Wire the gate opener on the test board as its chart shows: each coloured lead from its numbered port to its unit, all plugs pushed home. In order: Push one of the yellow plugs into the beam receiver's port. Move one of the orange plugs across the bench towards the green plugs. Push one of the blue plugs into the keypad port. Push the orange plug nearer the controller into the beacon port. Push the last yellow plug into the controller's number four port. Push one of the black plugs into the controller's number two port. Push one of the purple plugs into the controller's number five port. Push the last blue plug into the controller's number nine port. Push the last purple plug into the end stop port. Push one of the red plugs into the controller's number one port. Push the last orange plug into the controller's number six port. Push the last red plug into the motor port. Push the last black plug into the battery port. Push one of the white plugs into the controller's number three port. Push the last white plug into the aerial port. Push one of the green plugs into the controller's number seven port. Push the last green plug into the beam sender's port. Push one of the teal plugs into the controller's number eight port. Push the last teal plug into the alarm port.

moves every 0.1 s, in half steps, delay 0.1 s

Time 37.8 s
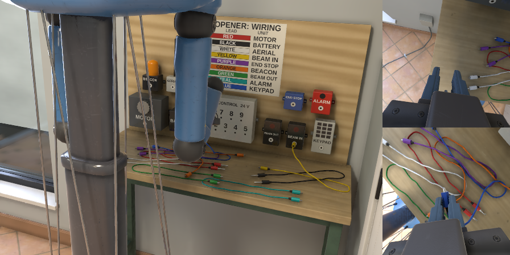C520 R513641615476592532581500559013e499617526 L405633648514592536594500465026e403616556

R604494446501528498500
R607494447499528497500
R610496451498528499500
R613498454498528499500
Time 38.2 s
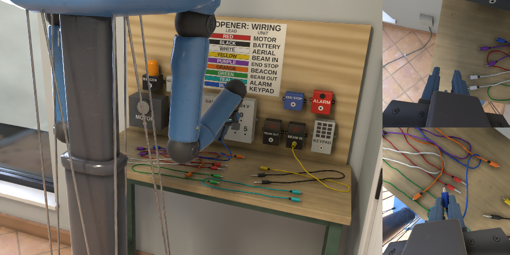C520 R535639603483591537591500541013e496617527 L405633648514592536594500465026e403616556

R613498459499528497500
R614498461498528499500
R617498465498528499500
R619500469499528497500
